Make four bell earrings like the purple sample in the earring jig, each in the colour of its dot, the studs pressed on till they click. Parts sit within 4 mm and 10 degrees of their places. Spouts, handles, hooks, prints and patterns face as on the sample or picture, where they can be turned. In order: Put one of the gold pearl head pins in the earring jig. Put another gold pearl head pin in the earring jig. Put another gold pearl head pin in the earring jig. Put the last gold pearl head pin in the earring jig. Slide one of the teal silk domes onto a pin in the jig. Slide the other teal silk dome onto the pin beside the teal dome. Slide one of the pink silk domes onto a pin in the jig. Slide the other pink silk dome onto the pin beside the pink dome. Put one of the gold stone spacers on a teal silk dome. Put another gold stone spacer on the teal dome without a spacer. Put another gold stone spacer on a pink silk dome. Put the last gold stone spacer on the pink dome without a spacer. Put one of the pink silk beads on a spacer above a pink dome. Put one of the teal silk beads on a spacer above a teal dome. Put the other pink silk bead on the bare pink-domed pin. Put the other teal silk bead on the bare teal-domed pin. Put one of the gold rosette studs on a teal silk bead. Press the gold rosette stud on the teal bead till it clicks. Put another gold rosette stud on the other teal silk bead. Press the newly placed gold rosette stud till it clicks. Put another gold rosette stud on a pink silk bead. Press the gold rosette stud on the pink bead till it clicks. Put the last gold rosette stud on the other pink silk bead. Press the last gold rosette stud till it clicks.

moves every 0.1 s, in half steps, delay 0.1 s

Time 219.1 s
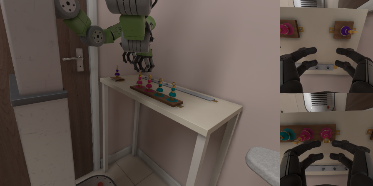C520 R506546458500600500436500577023t519481631i518520631m482516630r482484630e496504384 L486542498500600500436500577045t518530631i518469631m482469631r482531631e440504441

R521452476t500488502i500512500m500514501r500486500
R538462462i500508500
R557478446
R568490433t500498500
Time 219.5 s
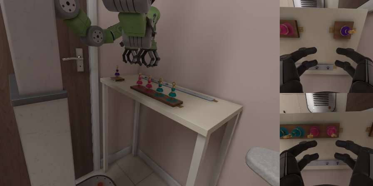C520 R512537453500600501436499577044t519470632i518530631m482529631r482471630e497500381 L486542498500600500436500577045t518530631i518469631m482469631r482531631e440504441

R573498427t500500499
R575500426t500500498
R575500426
R574500429
